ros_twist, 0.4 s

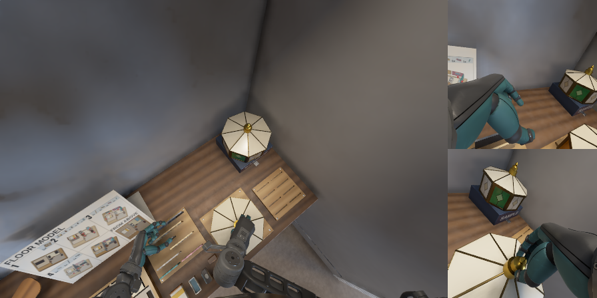R 185 -66 953, 3 -2 -100, 75 -66 3, 18, tips 13 30 124, 24 64 125, 6 62 123, -10 41 59. L 198 216 988, 27 -69 -67, -93 -36 0, 32, tips 15 -14 124, 15 -79 126, 6 -44 74, -10 -40 66. Base. Head -7 69. Camera 215 -7 1738, 36 -4 -93, -12 -99 0

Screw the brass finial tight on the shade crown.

right_twist: {linear: {x: -0.001, y: 0.002, z: -0.002}, angular: {x: -0.01, y: -0.01, z: -0.48}}
right_gripper: {position: 0.026}
right_thumb: {thumb_x: -0.015, thumb_y: -0.059, thumb_z: 0.014}
right_index: {index_x: 0.004, index_y: 0.037, index_z: 0.006}
right_middle: {middle_x: 0.000, middle_y: 0.027, middle_z: 0.004}
right_ring: {ring_x: 0.000, ring_y: 0.000, ring_z: 0.006}
left_twist: {linear: {x: 0.000, y: 0.000, z: 0.000}, angular: {x: 0.00, y: 0.00, z: 0.00}}
left_gripper: {position: 0.032}
left_thumb: {thumb_x: 0.000, thumb_y: 0.000, thumb_z: 0.000}
left_index: {index_x: 0.000, index_y: 0.000, index_z: 0.000}
left_middle: {middle_x: 0.000, middle_y: 0.000, middle_z: 0.000}
left_ring: {ring_x: 0.000, ring_y: 0.000, ring_z: 0.000}
cmd_vel: {linear: {x: 0.000, y: 0.000}, angular: {z: 0.000}}
head: {pan: 0.00, tilt: 0.00}
